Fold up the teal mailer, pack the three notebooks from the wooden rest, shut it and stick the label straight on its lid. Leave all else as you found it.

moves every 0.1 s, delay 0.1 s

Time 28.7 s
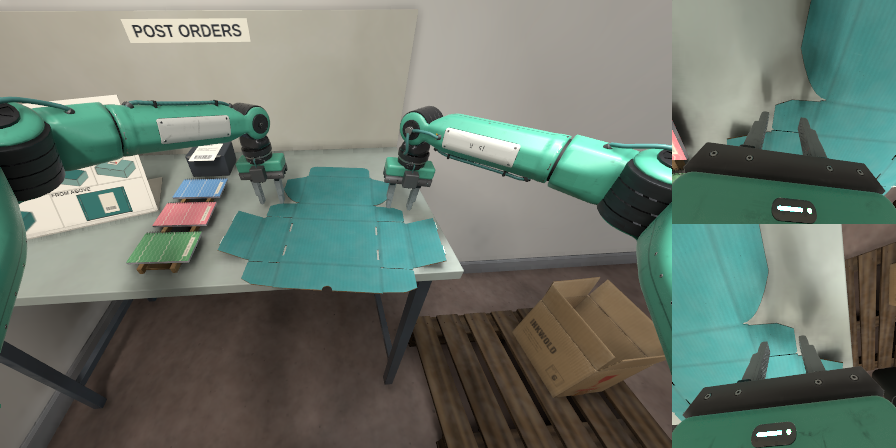C542 R544611392492600500599508493044e607550321 L456612398508600499599492494044e400535323 E501541

R498511499 L501512498501500500500
R498504499 L502505499
R496502499 L503502498
R494502499 L505502498
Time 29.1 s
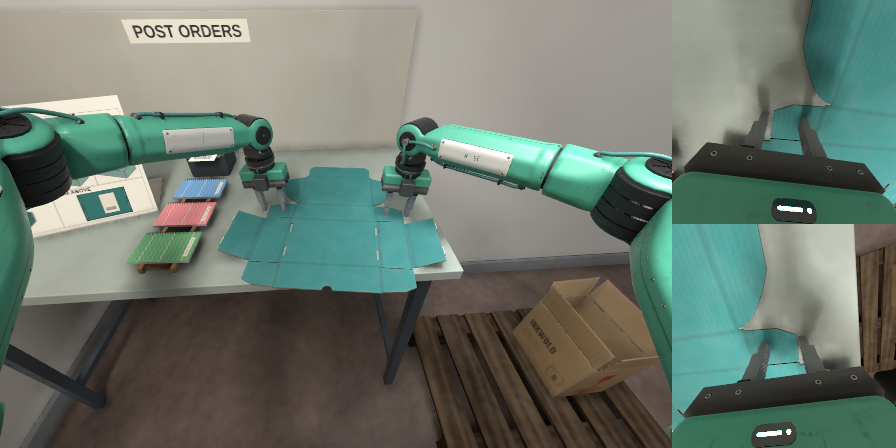C541 R543616393493600501600507493045e607553322 L456616398508600500599492493045e400538324 E501541

R492502499 L507502498
R493499499500500502500 L507500499
R495497499500500503500 L505497499500500497500
R496492499500500504500 L504492499500500496500e500499500
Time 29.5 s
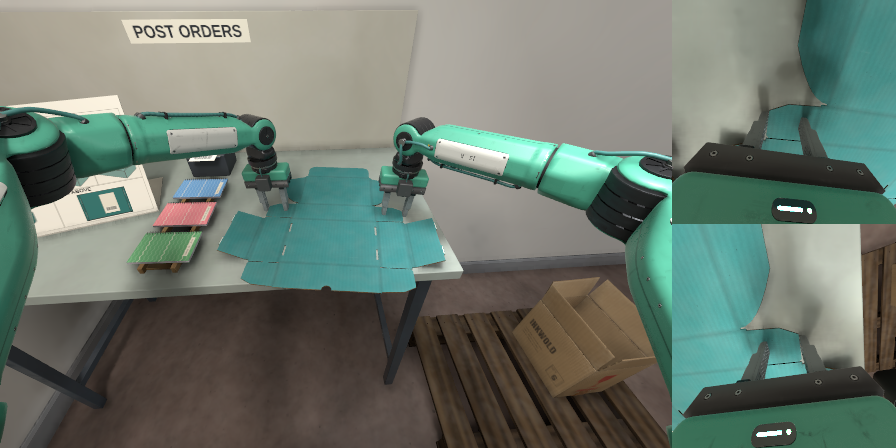C541 R542615393493600500600507493045e605553322 L458616398507600500600493494045e402538324 E501541

R495486499501500505500 L505486498500500495500e499497499
R493480499501500506500 L507480497500501494500e499496499
R491478499501500508500 L510478497499501492500
R486476499501500509500e500496500 L514476497499500491500
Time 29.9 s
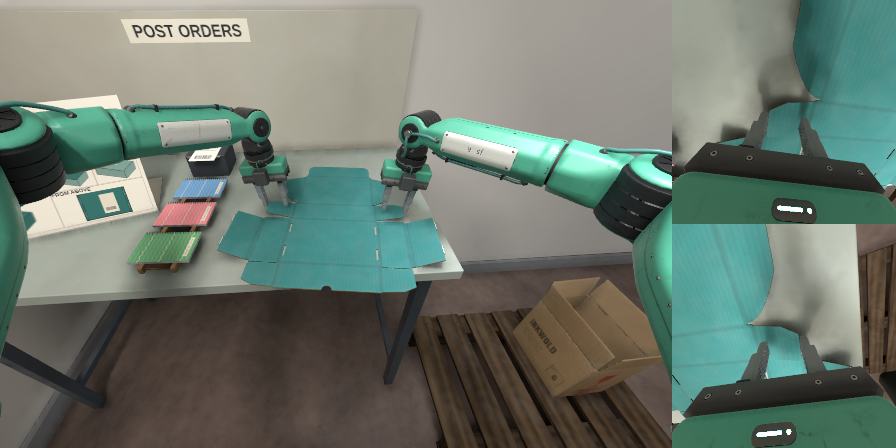C541 R541609393486599501599514493046e608551321 L459610398514599499599486493046e399536323 E501541

R482477499501499510500e499496500 L518476497499500490500
R476478500501499511500 L524477497499501489500
R472481500500500512500 L528481496499501488500
R467486500500500513500 L532487496499500488500
